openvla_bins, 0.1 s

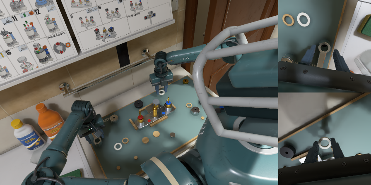R 120 -9 1057, 9 69 72, 96 -26 13, 34. L -195 204 883, 9 69 72, -89 38 -25, 50. Base. Camera 1661, -9 -69 -72

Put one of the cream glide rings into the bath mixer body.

123 130 111 128 128 128 0 128 128 128 128 128 128 115 128 128 128
